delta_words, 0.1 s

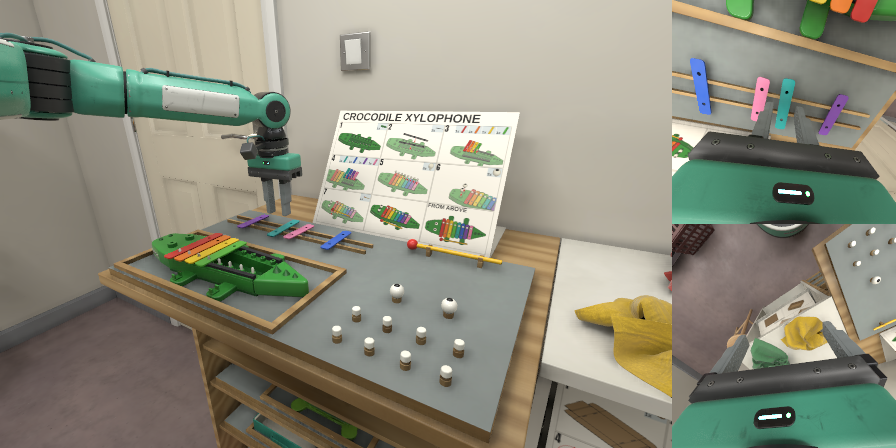R 317 55 214, 0 100 0, -57 0 82, 110. L -137 258 772, 0 100 0, -87 0 50, 32. Base. Camera 336, -1 36 93, 100 4 0

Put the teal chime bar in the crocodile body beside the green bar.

R right 0 L right 5 down 14 away 14 tipaway 0 B500500500
